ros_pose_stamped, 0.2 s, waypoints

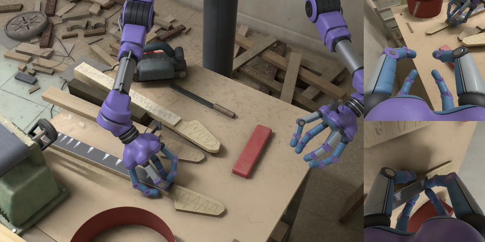R 863 -305 37, 43 50 -75, 87 1 50, 38, tips 0 -42 177, 16 -1 167, -1 16 167, -42 7 178. L 864 115 126, 36 -77 -52, -48 -63 60, 66, tips 0 43 179, 42 0 179, 0 -43 179, -43 0 179. Camera 1640 -306 1185, -67 5 -74, 10 99 -2
right_pose: {position: {x: 0.8632, y: -0.3053, z: 0.0368}, orientation: {x: -0.609, y: -0.711, z: -0.352, w: 0.000}}
right_gripper: {position: 0.0381}
right_thumb: {thumb_x: 0.0000, thumb_y: -0.0419, thumb_z: 0.1774}
right_index: {index_x: 0.0159, index_y: -0.0007, index_z: 0.1672}
right_middle: {middle_x: -0.0008, middle_y: 0.0158, middle_z: 0.1671}
right_ring: {ring_x: -0.0421, ring_y: 0.0069, ring_z: 0.1777}
left_pose: {position: {x: 0.8641, y: 0.1154, z: 0.1262}, orientation: {x: 0.858, y: -0.150, z: 0.282, w: 0.402}}
left_gripper: {position: 0.0659}
left_thumb: {thumb_x: 0.0000, thumb_y: 0.0426, thumb_z: 0.1789}
left_index: {index_x: 0.0423, index_y: 0.0004, index_z: 0.1789}
left_middle: {middle_x: -0.0002, middle_y: -0.0430, middle_z: 0.1789}
left_ring: {ring_x: -0.0430, ring_y: 0.0003, ring_z: 0.1788}

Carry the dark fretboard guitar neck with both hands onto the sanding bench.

right_pose: {position: {x: 0.8632, y: -0.3054, z: 0.0388}, orientation: {x: -0.607, y: -0.712, z: -0.352, w: 0.002}}
right_gripper: {position: 0.0663}
right_thumb: {thumb_x: 0.0000, thumb_y: -0.0509, thumb_z: 0.1794}
right_index: {index_x: 0.0359, index_y: -0.0007, index_z: 0.1762}
right_middle: {middle_x: 0.0002, middle_y: 0.0358, middle_z: 0.1761}
right_ring: {ring_x: -0.0451, ring_y: 0.0009, ring_z: 0.1787}
left_pose: {position: {x: 0.8639, y: 0.1159, z: 0.1255}, orientation: {x: 0.856, y: -0.148, z: 0.284, w: 0.405}}
left_gripper: {position: 0.0664}
left_thumb: {thumb_x: 0.0000, thumb_y: 0.0427, thumb_z: 0.1788}
left_index: {index_x: 0.0417, index_y: 0.0006, index_z: 0.1789}
left_middle: {middle_x: -0.0004, middle_y: -0.0427, middle_z: 0.1789}
left_ring: {ring_x: -0.0429, ring_y: 0.0003, ring_z: 0.1788}
